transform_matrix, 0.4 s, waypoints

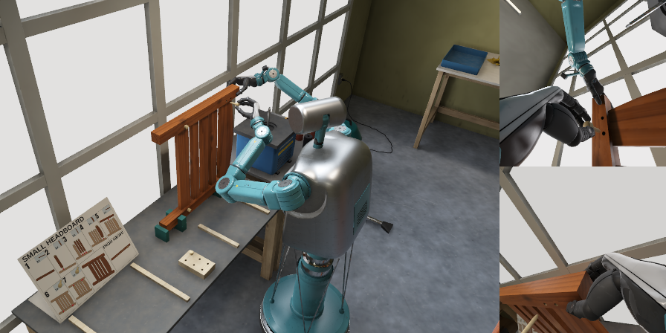R 642 -216 542, 0 94 -34, 100 0 0, 38, tips 16 18 124, 21 71 126, 4 72 125. L 547 -128 538, 100 -1 -1, 1 87 -50, 10, tips 16 -33 124, 21 -58 125, 5 -57 125. Base. Camera -380 1364 1474, 40 -70 -59, -85 -53 6
right matrix: 0.000 1.000 -0.001 0.642 0.342 0.001 0.940 -0.216 0.940 0.000 -0.342 0.542; gripper: 0.038; thumb: 0.016 0.018 0.124; index: 0.021 0.071 0.126; middle: 0.004 0.072 0.125
left matrix: -0.010 0.008 1.000 0.547 -0.501 0.866 -0.012 -0.128 -0.866 -0.501 -0.005 0.538; gripper: 0.010; thumb: 0.016 -0.033 0.124; index: 0.021 -0.058 0.125; middle: 0.005 -0.057 0.125
base: 0.000 0.000 0.000

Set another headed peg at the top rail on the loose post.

right matrix: 0.002 1.000 -0.002 0.643 0.342 0.001 0.940 -0.215 0.940 -0.002 -0.342 0.541; gripper: 0.024; thumb: 0.018 0.056 0.111; index: 0.020 0.046 0.117; middle: 0.004 0.056 0.119
left matrix: -0.004 0.012 1.000 0.552 -0.498 0.867 -0.013 -0.129 -0.867 -0.498 0.002 0.536; gripper: 0.000; thumb: 0.017 -0.052 0.118; index: 0.020 -0.044 0.119; middle: 0.005 -0.053 0.123
